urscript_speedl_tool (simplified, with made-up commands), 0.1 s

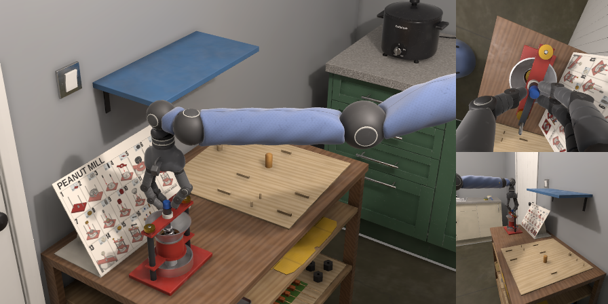R -177 1095 1602, 1 100 -1, -95 1 31, 19, tips 0 -21 176, 15 21 177, -15 21 177. Base. Camera 2129, -1 51 86, 100 1 0

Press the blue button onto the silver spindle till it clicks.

speedl(in_tool([0.000, 0.000, -0.099, 0.00, 0.00, 0.00]), a=5)
rq_move(205)
set_thumb([0.000, 0.000, 0.000])
set_index([0.000, 0.000, 0.000])
set_middle([0.000, 0.000, 0.000])
set_base([0.000, 0.000, 0.00])
